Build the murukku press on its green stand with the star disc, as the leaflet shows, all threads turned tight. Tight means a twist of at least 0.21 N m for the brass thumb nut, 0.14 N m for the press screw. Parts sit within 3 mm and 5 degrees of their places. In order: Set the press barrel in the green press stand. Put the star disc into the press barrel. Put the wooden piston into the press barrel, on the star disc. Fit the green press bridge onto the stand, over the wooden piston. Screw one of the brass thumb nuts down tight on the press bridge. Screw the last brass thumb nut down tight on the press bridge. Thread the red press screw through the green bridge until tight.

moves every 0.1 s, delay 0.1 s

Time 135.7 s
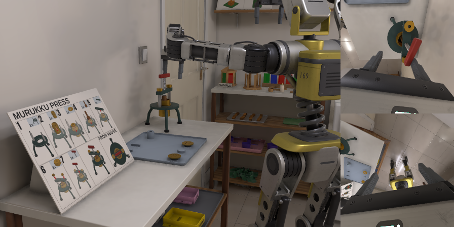C513 R615498685500600500596500528110e674464649 L507560686496600506416493554076e507520612

L511501475501485499500
L497501474501485499500
L482501481500485499500
L472501493500486499500
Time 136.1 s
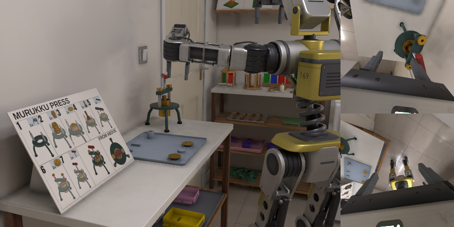C513 R615498684500600500596500528110e674464649 L507560676495600506407494535076e504521602

L471501510500485499500e503497508
L476501524500485499500e509493524
L489501534501486499500
L503501537501486500500
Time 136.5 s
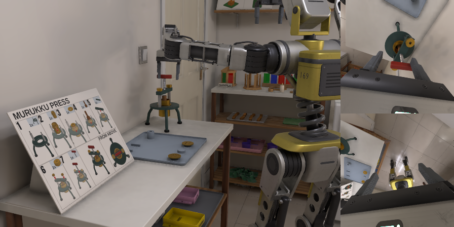C513 R615498684500600500596500528110e674464649 L498561684496600505401496514076e507520611

L519500532501486500500
L529500521501486500500
L530500504501486499500
L527500489501486499500
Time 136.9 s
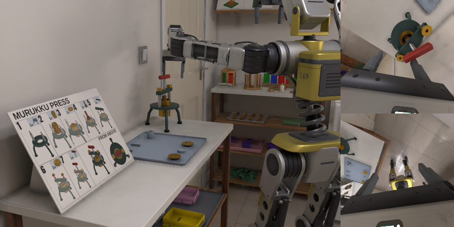C513 R615498685500600500596500528110e674464649 L508561693496600505400496492076e511519619

L514500477501485499500
L499501473501485499500
L483501478501485499500
L472501488500486499500
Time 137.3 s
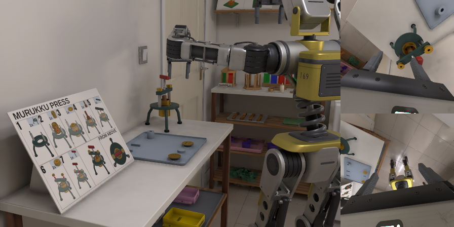C513 R615498684500600500596500528110e674464649 L509561684496600506404498471075e507520609

L467501504500486499500
L469501518500485499500
L480501530500485499500
L492501535500487500500
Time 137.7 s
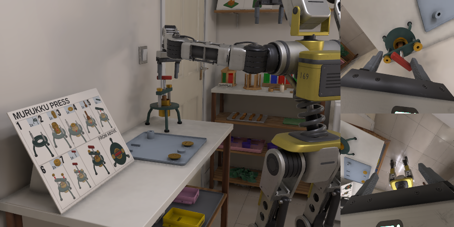C513 R615498684500600500596500528110e674464649 L497562690496600505413500450076e510520617

L499501524501492500500
L500500509
hold
hold
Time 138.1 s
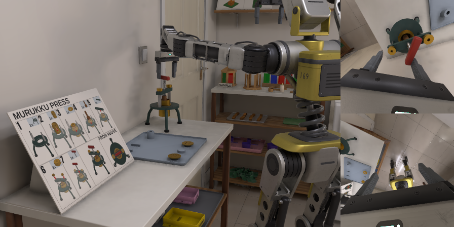C513 R615498684500600500596500528110e674464649 L496562696496600506417500444076e514520623

L498500489498500499480
L495501479496500498460
L494501475496501497468
L499501480497501497500
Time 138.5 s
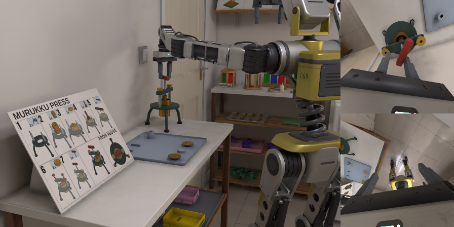C513 R614498684500600500596500528110e674464649 L494562689499600502417500445034e511520619

L499500488
hold
hold
L500500500500500500479
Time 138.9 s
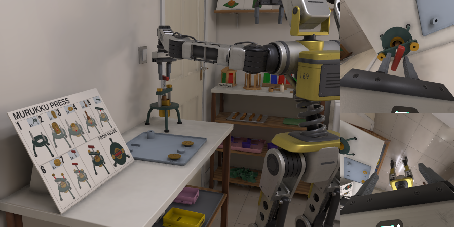C513 R615498684500600500596500528110e674464649 L494562686500600500417500445034e510520616

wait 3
L500500499500500500496
hold
hold
L500500499500506500505
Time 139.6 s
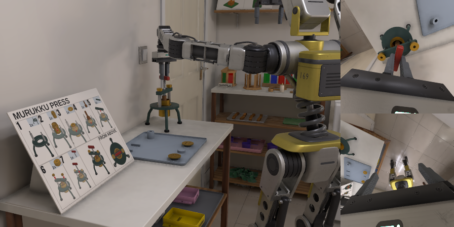C513 R615498685500600500596500528110e674464649 L494562686500600501417500445015e510520616

L500500500499514500500
L500500500499527500500
L500500499500540500500
L500500499500547500500
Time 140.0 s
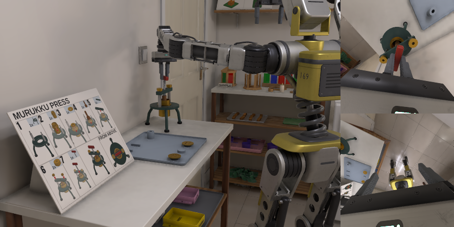C513 R615498685500600500596500528110e674464649 L494562686500600500402500480015e510520616

L500500499500548500500
L500500499500548500500
L500500499500545500500
L500500500500529500500
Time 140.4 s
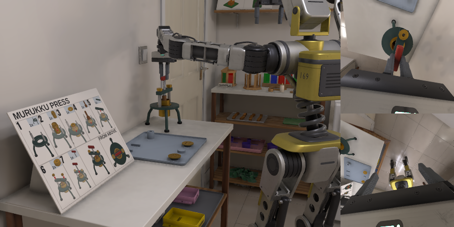C513 R615498685500600500596500528110e674464649 L494562686500600500411500546017e510521616

L500500500500511500505
L500500500500503500505
hold
hold
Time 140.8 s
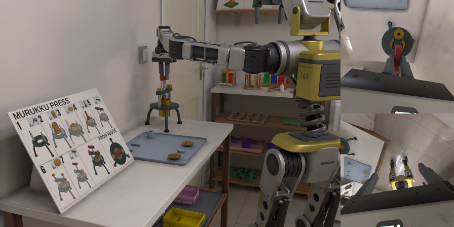C513 R615498684500600500596500528110e674464649 L494562686500600500416500554018e510521616

hold
L500500500500502500540
L500500500500502500540
L500500500500501500512
hold
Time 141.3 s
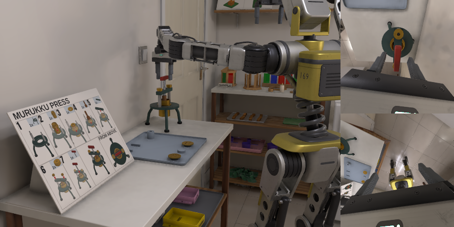C513 R615498684500600500596500528110e674464649 L494562686500600500416500555059e510521616

L500493500
L500481500
L507473495
L519473487e494488486
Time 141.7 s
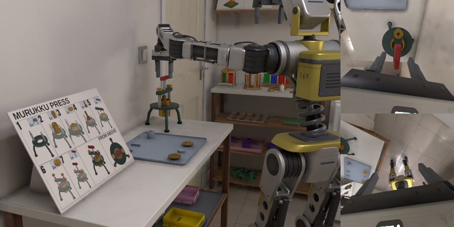C513 R615498685500600500596500528110e674464649 L494557686500600500417500555059e510518616

L524478482
L521485483
L514493489
L507498496
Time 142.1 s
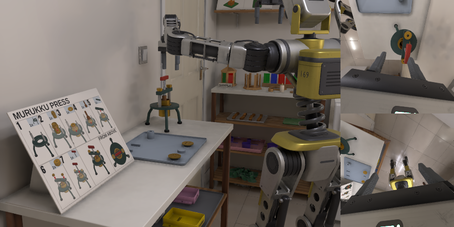C513 R615498684500600500596500528110e674463649 L503549679500600500417500555059e507516610

L502500499
hold
hold
hold
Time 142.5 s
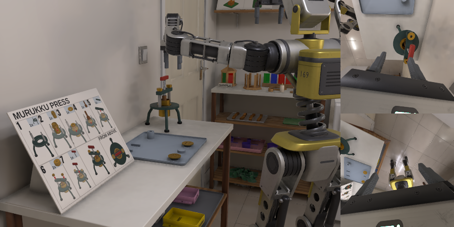C513 R615498684500600500596500528110e674463649 L504549678500600500417500555059e507516609

hold
hold
hold
hold
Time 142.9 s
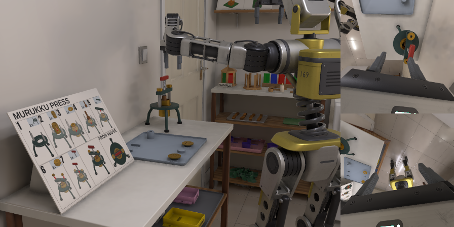C513 R615498684500600500596500528110e674463649 L504549678500600500417500555059e507516609

hold
hold
hold
hold
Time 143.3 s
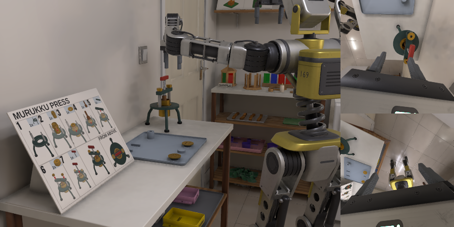C513 R615498684500600500596500528110e674463649 L504549678500600500417500555059e507516609

done
